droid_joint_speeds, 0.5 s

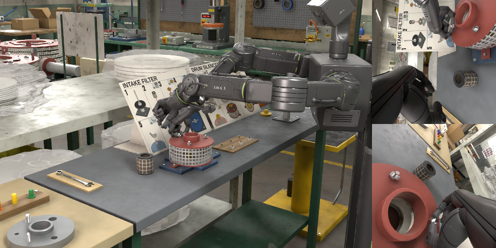R joints 100 8 -112 80 67 -52 50, 602 52 84, 8 -16 -98, 85 52 -1, 3, tips 13 28 89, 15 51 91, 5 36 60, -8 34 53, -18 33 48. L joints 106 57 -106 93 89 -38 -37, 638 259 182, 52 25 -82, -42 91 0, 11, tips 15 -23 90, 15 -56 92, 6 -37 62, -8 -34 56, -18 -33 50. Torso joints 642. Base. Camera 388 1690 614, 11 -95 -28, -99 -12 1

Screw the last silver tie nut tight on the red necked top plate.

[-0.38, 0.22, 0.53, -0.38, 1.25, 0.26, -3.03, 0.93, -0.002, -0.007, 0.000, -0.001, 0.007, 0.003, 0.000, 0.000, 0.002, 0.000, 0.000, 0.003, -0.001, 0.000, 0.004, 0.00, 0.00, 0.00, 0.00, 0.00, 0.00, 0.00, 0.87, 0.000, 0.000, 0.000, 0.000, 0.000, 0.000, 0.000, 0.000, 0.000, 0.000, 0.000, 0.000, 0.000, 0.000, 0.000, 0.000, 0.000, 0.000, 0.000]
